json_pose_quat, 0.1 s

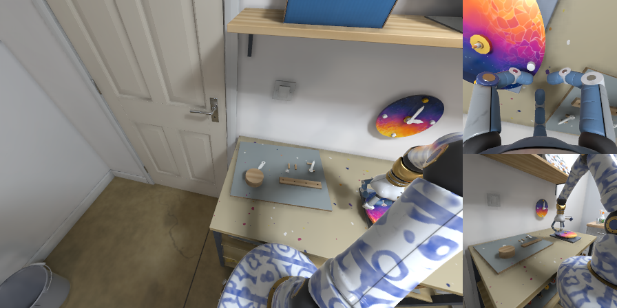R 449 -256 72, 1 0 -100, 11 99 0, 25, tips 0 -20 132, 18 10 132, -18 10 132. Base. Camera 17 171 686, 65 17 -74, 25 -97 0
{"arm": {"position": [0.449, -0.256, 0.072], "rotation": [0.003, 0.057, 0.998, -0.002], "gripper": 0.025, "thumb": [0.000, -0.020, 0.132], "index": [0.018, 0.010, 0.132], "middle": [-0.018, 0.010, 0.132]}, "base": [0.000, 0.000, 0.000]}

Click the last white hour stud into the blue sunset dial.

{"arm": {"position": [0.456, -0.240, 0.073], "rotation": [0.003, 0.140, 0.990, -0.002], "thumb": [0.000, -0.021, 0.132], "middle": [-0.018, 0.011, 0.132]}}
